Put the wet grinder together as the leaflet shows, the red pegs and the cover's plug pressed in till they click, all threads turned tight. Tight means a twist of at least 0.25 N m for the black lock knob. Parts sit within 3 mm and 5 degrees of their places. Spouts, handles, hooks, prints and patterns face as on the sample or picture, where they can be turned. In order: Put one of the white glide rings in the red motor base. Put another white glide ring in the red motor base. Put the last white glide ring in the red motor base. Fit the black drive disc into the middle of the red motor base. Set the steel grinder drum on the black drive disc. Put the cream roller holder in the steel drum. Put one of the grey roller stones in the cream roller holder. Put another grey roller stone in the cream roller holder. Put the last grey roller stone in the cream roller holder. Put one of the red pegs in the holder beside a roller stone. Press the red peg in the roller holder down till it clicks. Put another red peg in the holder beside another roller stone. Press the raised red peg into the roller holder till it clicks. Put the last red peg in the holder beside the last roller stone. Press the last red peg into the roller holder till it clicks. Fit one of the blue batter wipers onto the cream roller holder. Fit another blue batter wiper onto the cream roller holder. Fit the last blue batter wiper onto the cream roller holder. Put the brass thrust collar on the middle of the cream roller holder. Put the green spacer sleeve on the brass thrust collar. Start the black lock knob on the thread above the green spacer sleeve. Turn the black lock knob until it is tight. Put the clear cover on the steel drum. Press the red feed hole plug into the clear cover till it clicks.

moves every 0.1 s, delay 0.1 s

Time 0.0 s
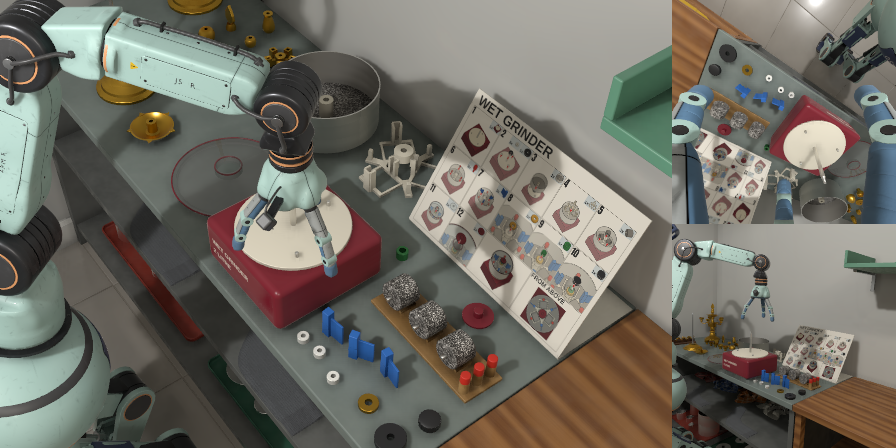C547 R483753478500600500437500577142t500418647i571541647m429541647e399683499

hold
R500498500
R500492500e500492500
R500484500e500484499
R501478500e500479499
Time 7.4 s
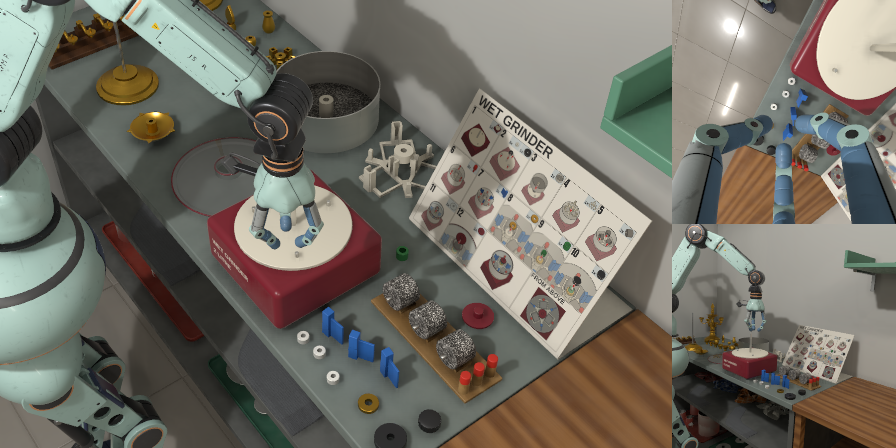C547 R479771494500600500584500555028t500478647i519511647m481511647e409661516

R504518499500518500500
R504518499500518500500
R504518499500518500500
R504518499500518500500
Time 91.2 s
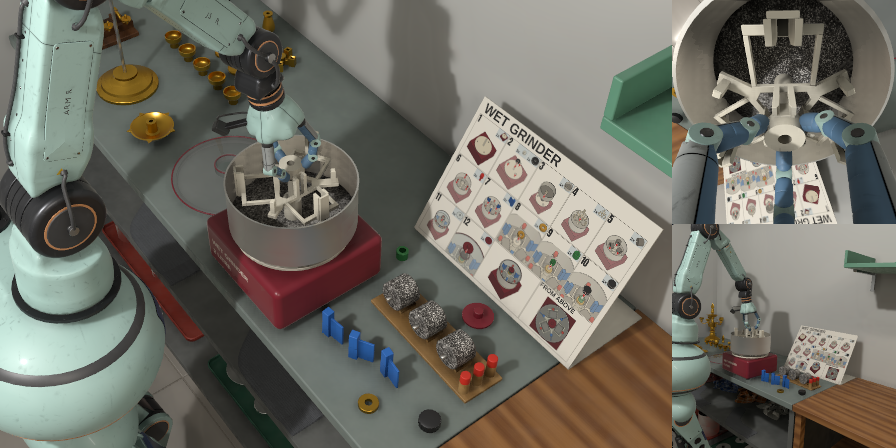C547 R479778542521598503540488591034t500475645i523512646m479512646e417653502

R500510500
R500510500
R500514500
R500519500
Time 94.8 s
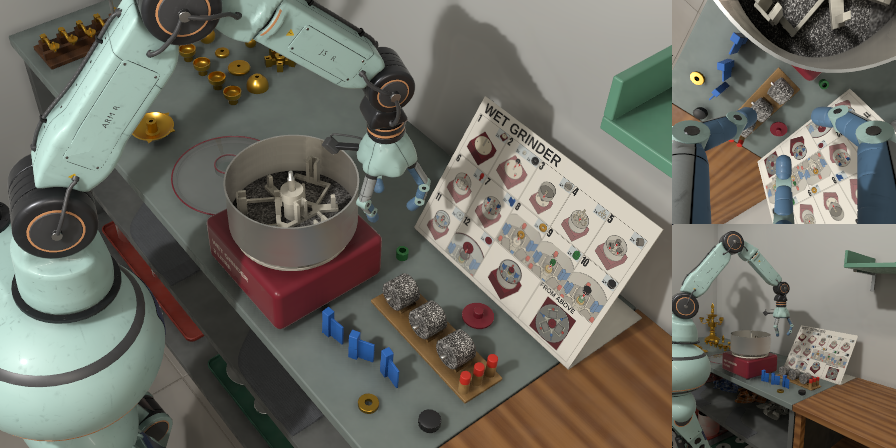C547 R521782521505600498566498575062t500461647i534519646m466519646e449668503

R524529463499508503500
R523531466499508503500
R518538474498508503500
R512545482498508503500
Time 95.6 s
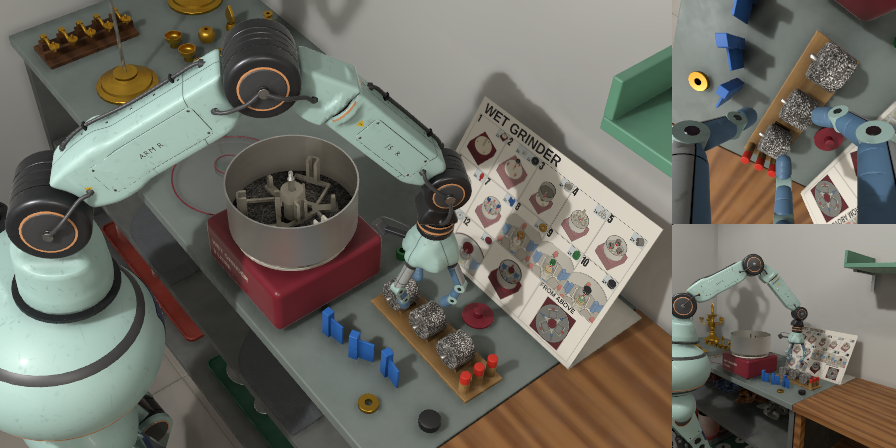C547 R535814500493600495581509558062t500461647i534519646m466519646e474693498

R500509500
hold
hold
hold
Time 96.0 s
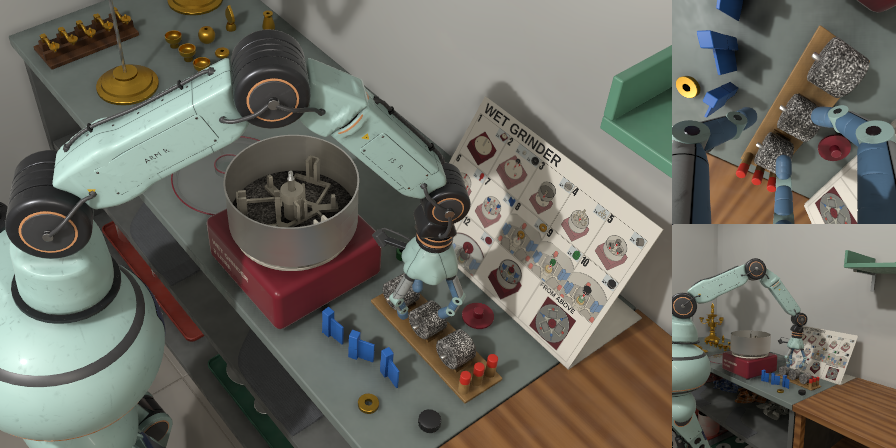C547 R535820500493600495582509557062t500461647i534519646m466519646e476697498

hold
Rt500511500i503502500m497502500
Rt500507503
Rt500516497m497502500
Rt500523490
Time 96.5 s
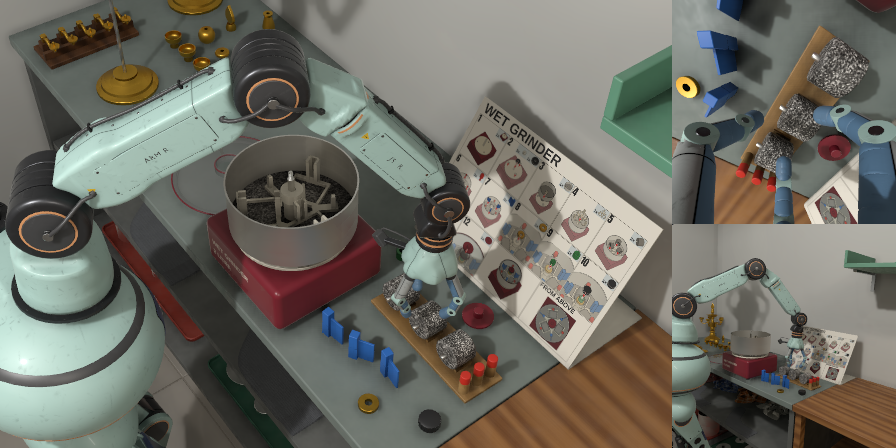C547 R535820500493600495582509557060t500469648i536521646m464521646e476696498

Rt500523489
Rt500521487
Rt500517489
Rt500515489
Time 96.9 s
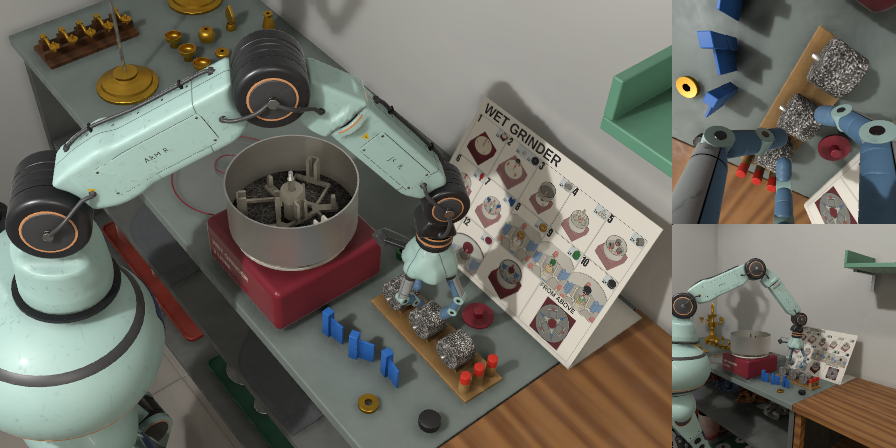C547 R535820500493600495582509557042t500498634i537521646m463521646e476696498

Rt500512491
Rt500511491
Rt500512486
Rt500512486
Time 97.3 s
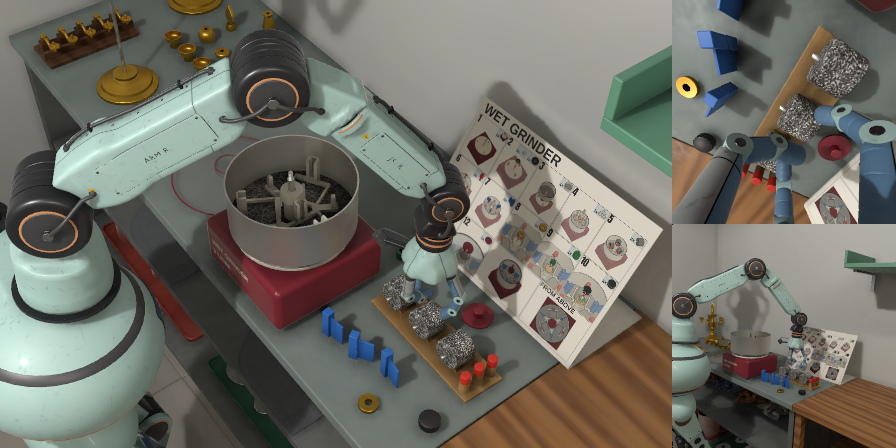C547 R535820500493600495582509557051t500515621i537521646m463521646e476696498

Rt500510487
Rt500506491
Rt500503493
Rt500501495
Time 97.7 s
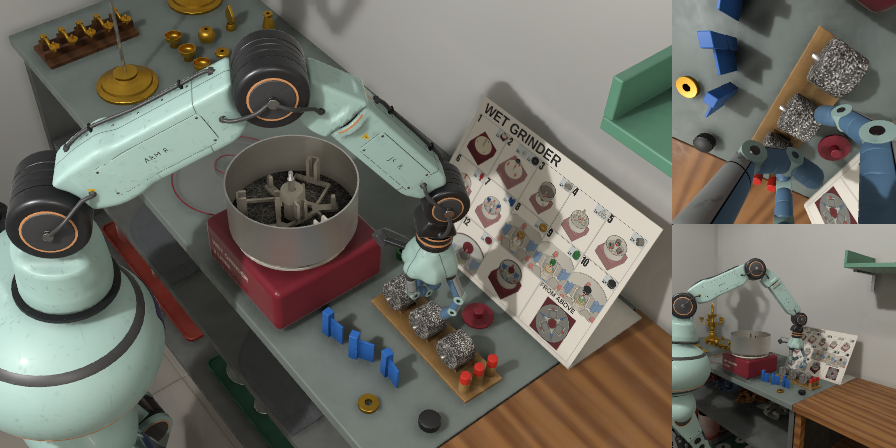C547 R535820500493600495582509557059t500527606i537521646m463521646e476696498

Rt500500496
Rt500500496
R500501500t500500499
R500507501500501500500t500501500
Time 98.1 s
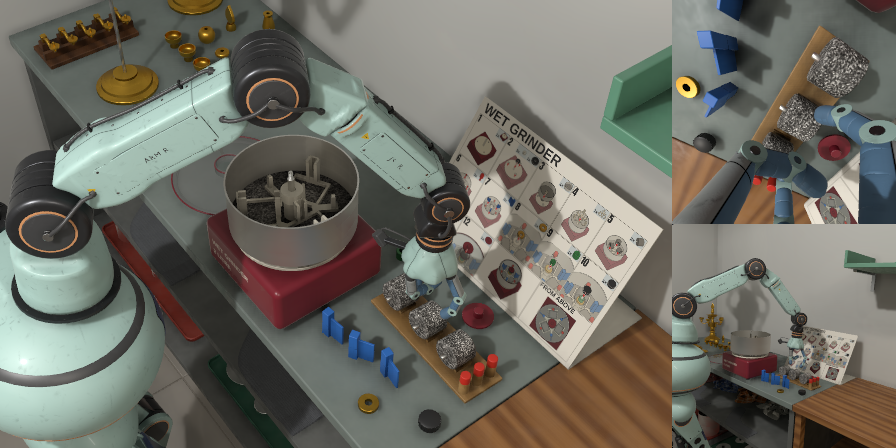C547 R535820500493600495582509557059t500527600i537521646m463521646e476696498

R500513502t500501501
R501516502500501501500t500501501
R501517501t500500502
R500517500
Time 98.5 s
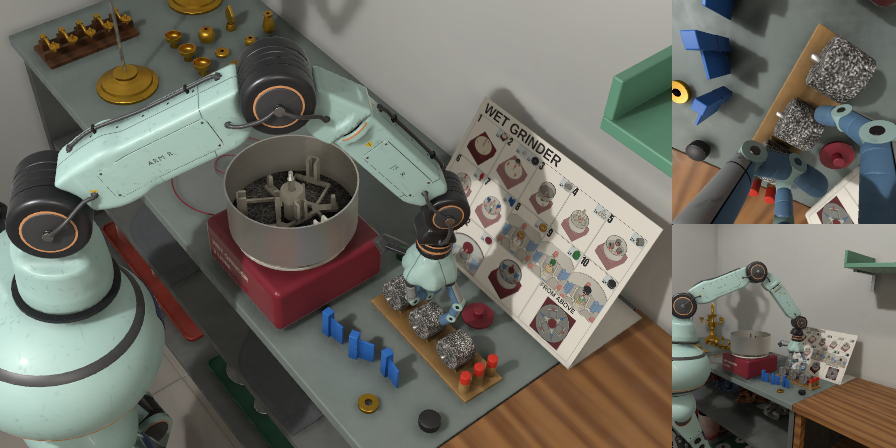C547 R535825500492600495583510556060t500528601i537521646m463521646e478700498

R500516500
R500514500
R500512500
R500507500
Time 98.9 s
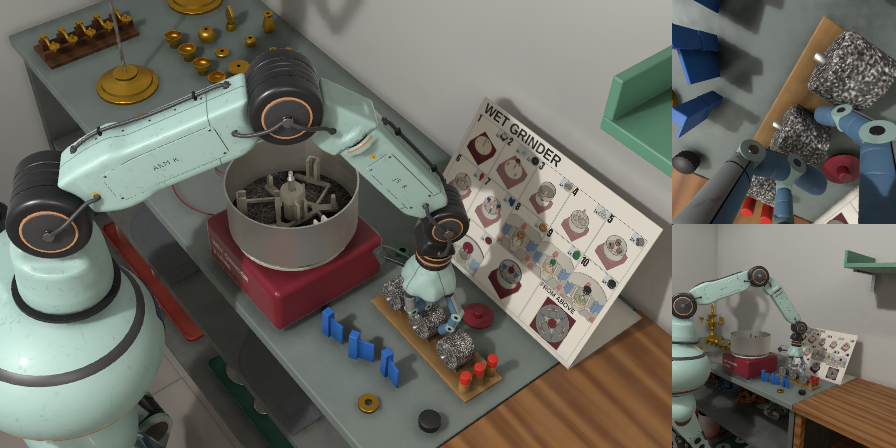C547 R535832500492600495583510556060t500528603i537521646m463521646e480705498

hold
Ri502501501m499501501
Ri503502501
Ri504502502m498501502
R500500500i504502501m498501501
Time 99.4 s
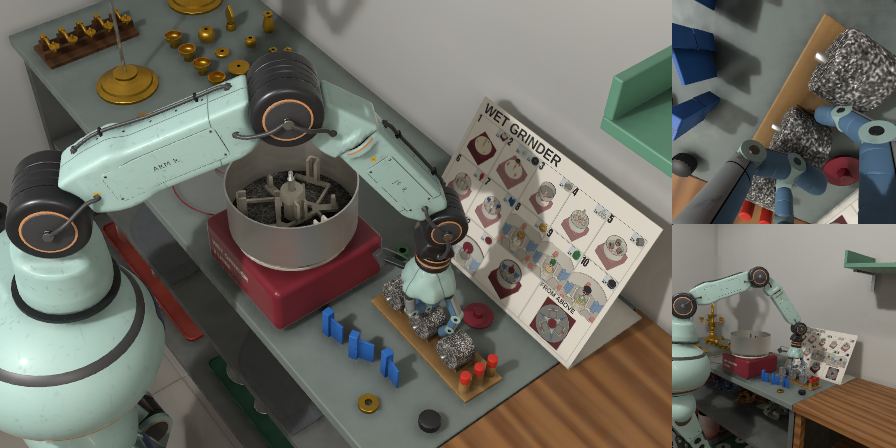C547 R535833500493600495583509556060t500528603i537522647m463522647e480706498

R500499500m498501500
Ri503501499m498500499
Ri501500498m499500498
Ri499499498m500499498
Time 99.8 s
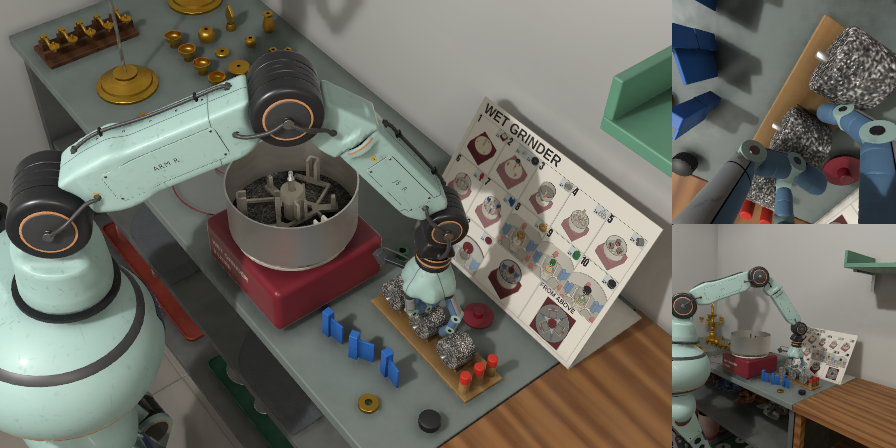C547 R535833500492600495583509556062t500528603i539522647m462522647e480705498

Ri497498498m501499498
Ri496498499
Ri492496500m507497501
Ri494497501
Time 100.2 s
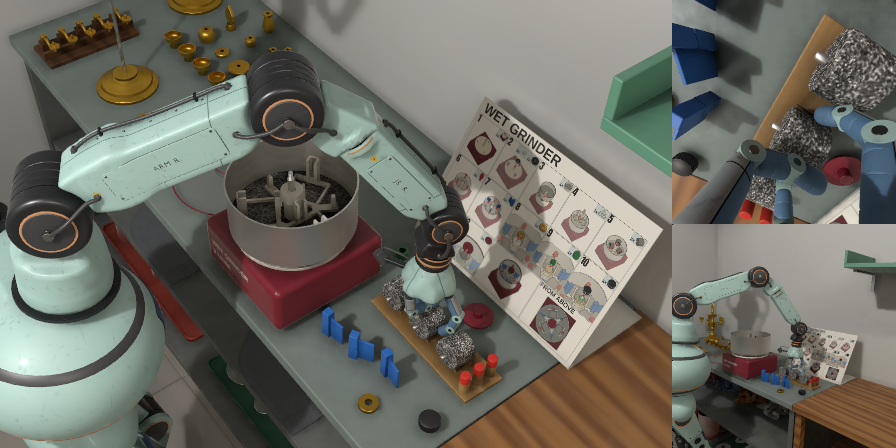C547 R535833500492600495583509556059t500528603i536520645m463521645e480706498

hold
Ri495497502m506497501
R499500500i492497501m509495500
Ri490496501m511494500
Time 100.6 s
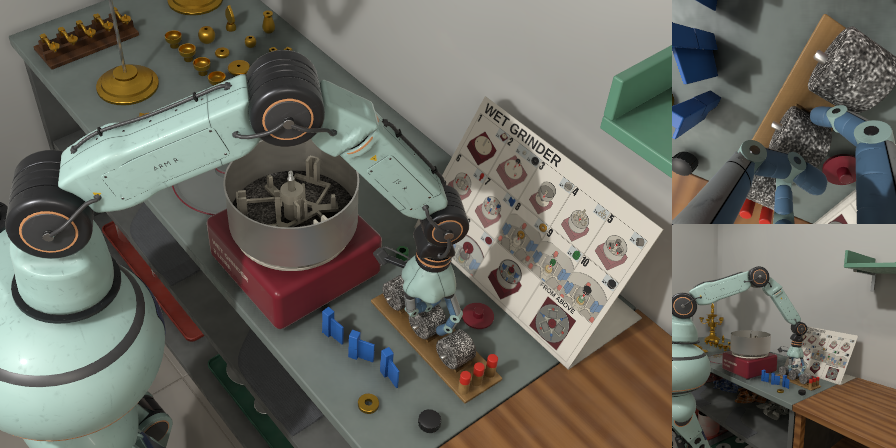C547 R535832500492600495583509556054t500528603i534518647m466519647e480705498

R499501500500500500500i488496499m513494498
Ri486496497m515494496
Ri488499497m514497496
hold
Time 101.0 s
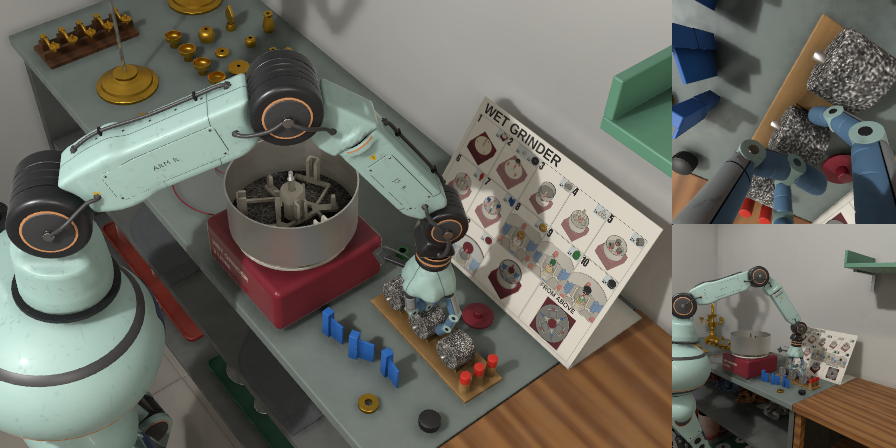C547 R535832500493600495583509556052t500528603i533517649m467517648e480705498

hold
hold
R499492500
R498482500
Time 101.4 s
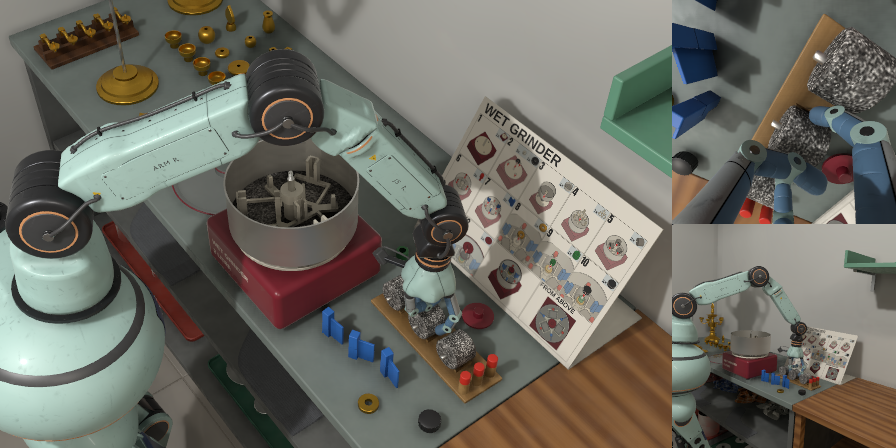C547 R535832500493600495583509556053t500528603i533518648m467517648e480705498

R492473501500502500500
R484469502500503500500i504500499m495503500
R476463503500504500500
R471459503500505500500m491502502
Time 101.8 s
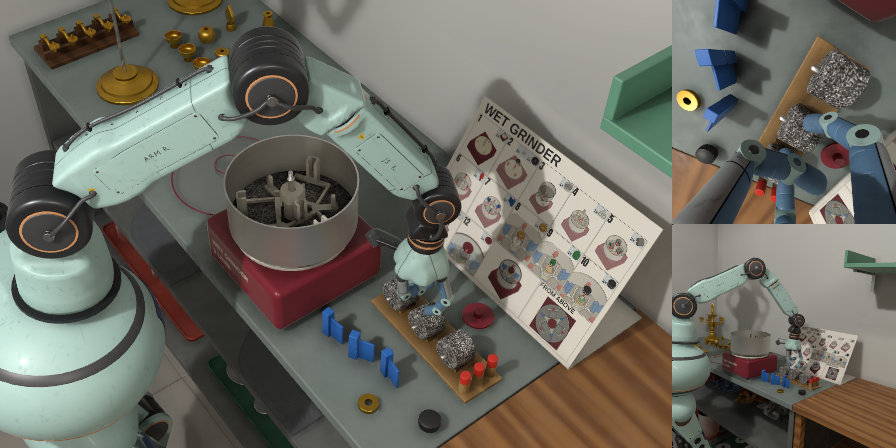C547 R530820501493600495584509553044t500528603i526517646m474517646e475696498

R469458503500505501500i503501500m497501501
R468457503500505501500
R468456503500506501500
R468456503500506501500
